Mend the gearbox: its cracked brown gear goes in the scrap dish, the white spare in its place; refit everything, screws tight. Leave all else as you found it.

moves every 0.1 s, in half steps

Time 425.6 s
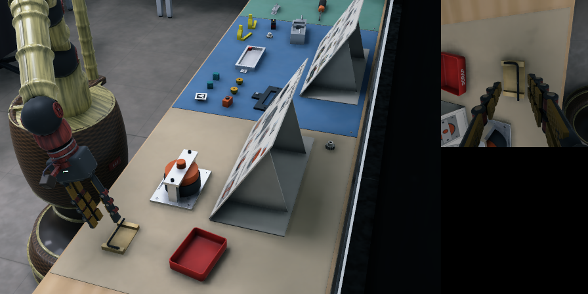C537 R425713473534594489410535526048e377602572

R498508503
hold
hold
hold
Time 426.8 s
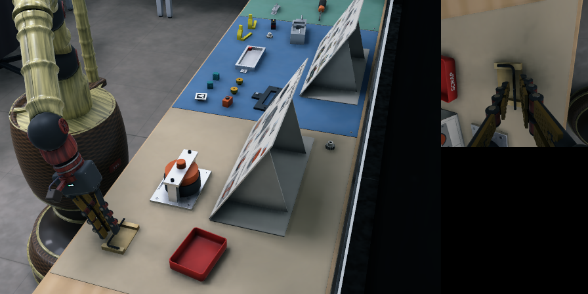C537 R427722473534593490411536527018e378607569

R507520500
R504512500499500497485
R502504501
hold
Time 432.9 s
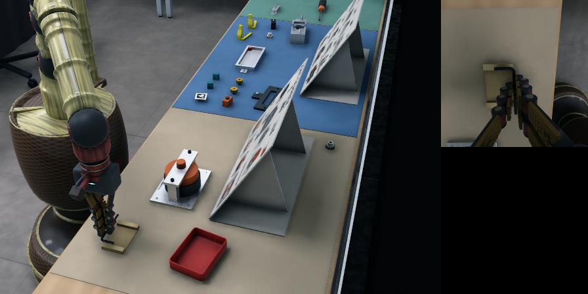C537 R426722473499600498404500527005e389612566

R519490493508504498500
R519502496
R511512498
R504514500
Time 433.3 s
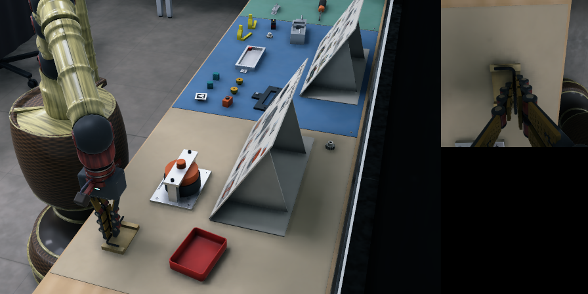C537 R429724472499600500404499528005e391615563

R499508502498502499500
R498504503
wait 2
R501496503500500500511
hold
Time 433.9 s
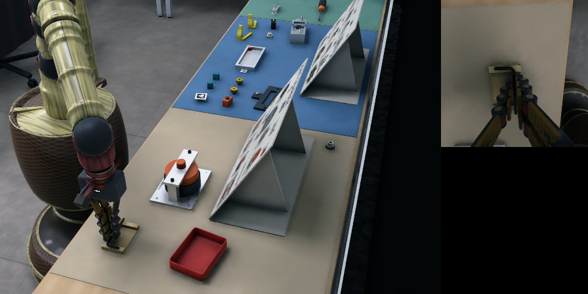C537 R429725472500600500404500529005e391616562

hold
R499496502
hold
hold
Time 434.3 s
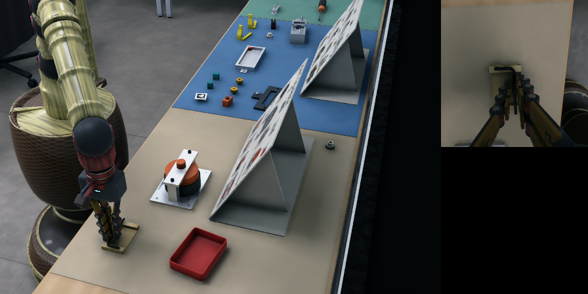C537 R429725472500600500404500529013e391616562

hold
hold
R498494503
R499486502
R499478502498500499509
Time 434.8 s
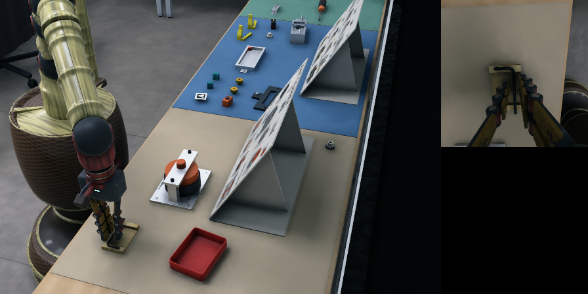C537 R429724472500600500404500529017e391615563

R498474503499500494500
R494476506496500488500
R491482506493500478500
R491490506491500470500
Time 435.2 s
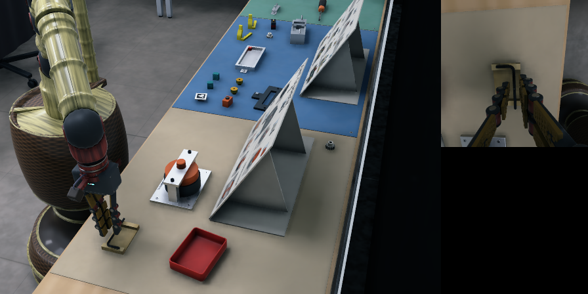C537 R428720472508600497405508529018e387611566

R488492507491500466500
R490492505490500467500
R491492506491500473500
R492494505494500480500
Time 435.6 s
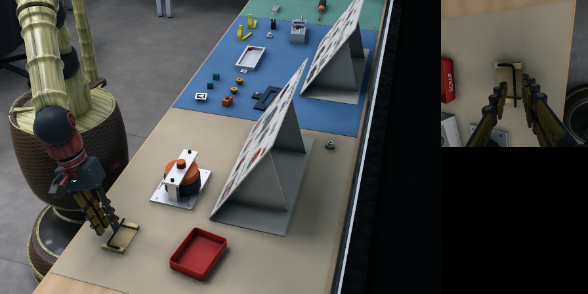C537 R426720473529595491409531528026e379607570

R496496502496500488500
hold
hold
R500496504
hold
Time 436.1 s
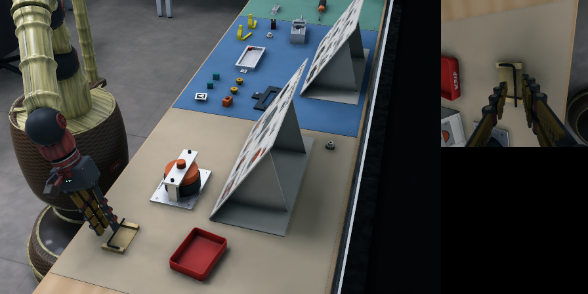C537 R426719473534593489411536527026e378606571

hold
R501504503500500500489
R503514502
R506522502
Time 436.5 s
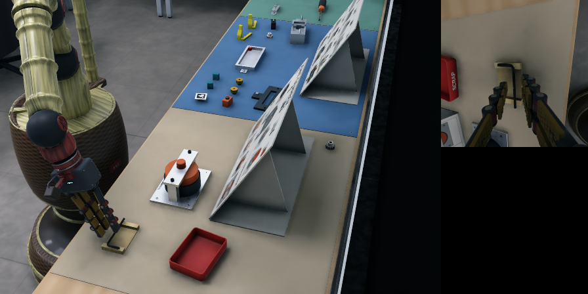C537 R426722473534593489411536527026e378607570

R509522501
R507516500
R504510500500500500482
R502502501
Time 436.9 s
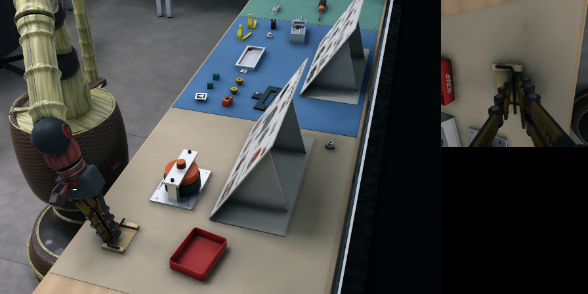C537 R428726473534593490411536527009e379609568

hold
hold
hold
hold
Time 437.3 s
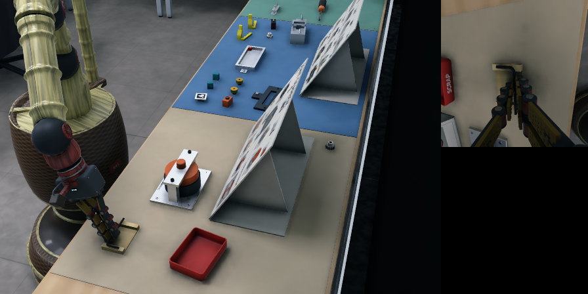C537 R428726473534593490411536527004e379609568

hold
hold
R497486505503500509500
R494476506506498520500
R488472507509498534500
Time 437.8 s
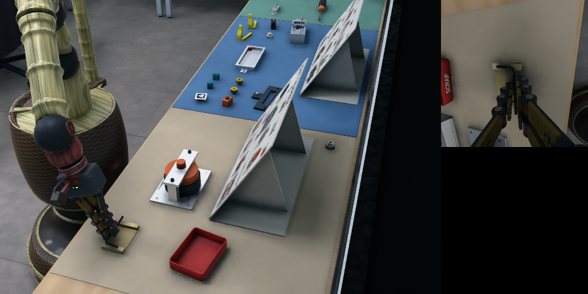C537 R427724473529595491409530527004e380608569

R485476509512500544500
R480478509513500549500
R480482509514500552500
R480486509514500552500
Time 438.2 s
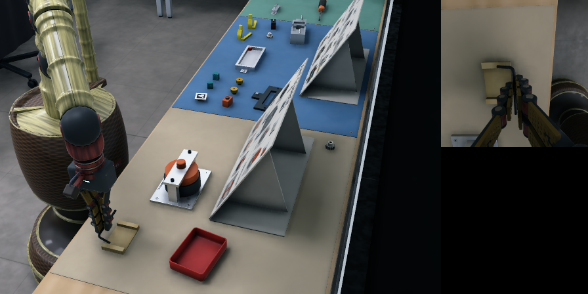C537 R424720474502600499404502528004e389612565

R483490508515500550500
R486498507515500550500
R490504505513500549500
R494510506512500541500
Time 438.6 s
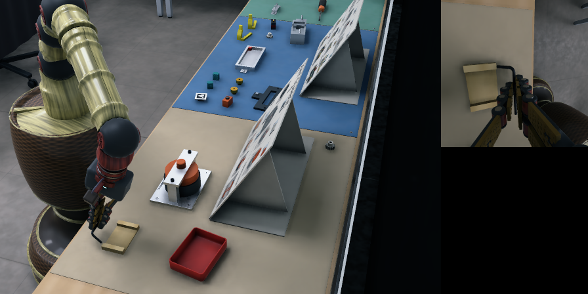C537 R421719475468594510410467527004e400623558

R498508503508500529500
R503504502504500517500
R507498500501500506500
R509494501497500491500
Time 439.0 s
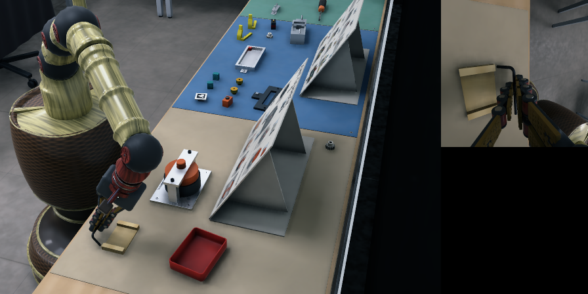C537 R422721475452587514417450525004e406631554

R506492502494500477500
R504488500491500470500
R507486500491500470500
R510490499491500470500
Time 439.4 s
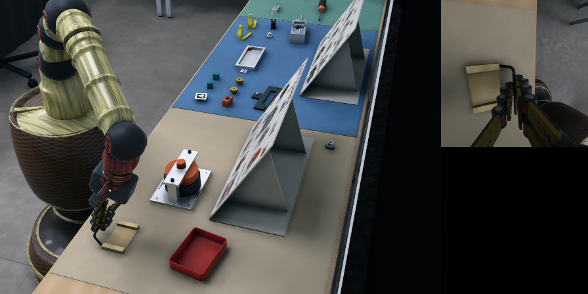C537 R423720475467594510410466527005e400623558

R510492499491500470500
R507492500491500470500
R506492502492500471500
R506492502492500471500
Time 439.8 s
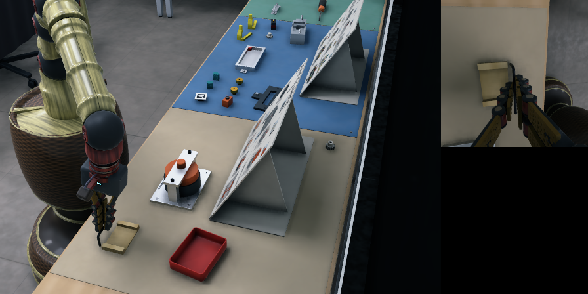C537 R425720474487599504405487529004e393616563

R506490502491502473500
R500474507493510478500
R496458517495524485500
R507452533499560490500
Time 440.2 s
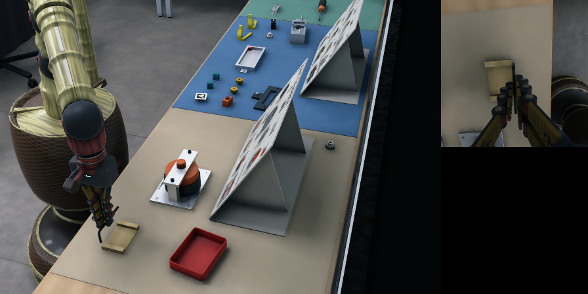C537 R425715475503600499407503536004e387609568

R518460550503596495500
R525468557506614499500
R527472558506618502500
R524476559509618501500
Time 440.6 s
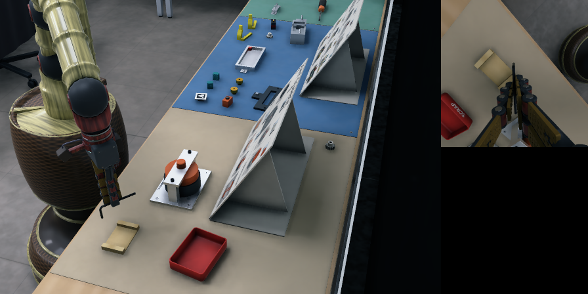C537 R430709485504600498456504590004e386603577

R526476560507618500500
R525474557507618500500
R527472558506618502500
R527474558506618502500
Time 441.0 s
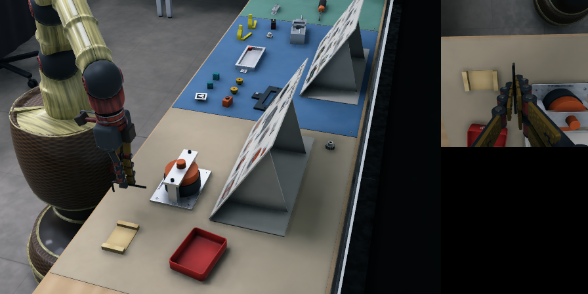C537 R435704497503600499537500593004e387599585

R526478560504618500500
R526480560504620500500
R526480560504620500500
R528482559504618500500
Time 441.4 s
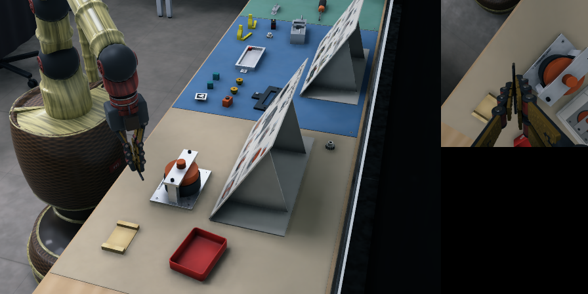C537 R441701509502600499594498534004e387595593

R527484561504618500500
R527484561504618500500
R526486560504620500500
R526488560502620501500
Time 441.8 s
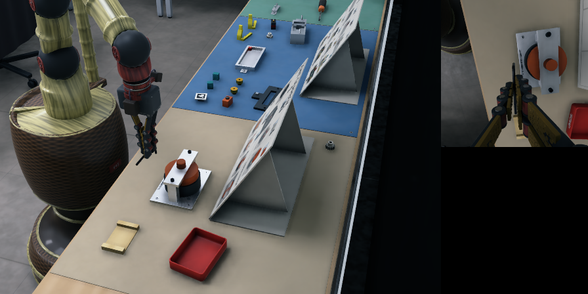C537 R447698521502600500588499452004e386593600

R527492561502618501500
R527494561502618501500
R527496561502620501500
R527494558502616501500
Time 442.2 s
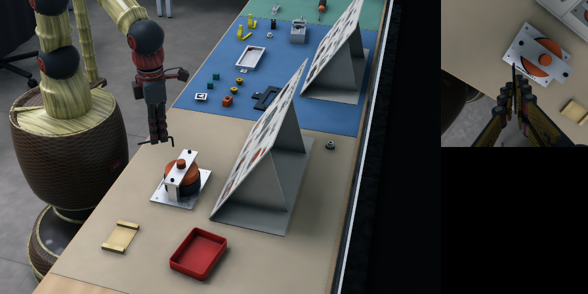C537 R453698533501600499523499403004e386591606

R523494553502604501500
R519494544502590501500
R514496533502568501500
R511496524501546498500
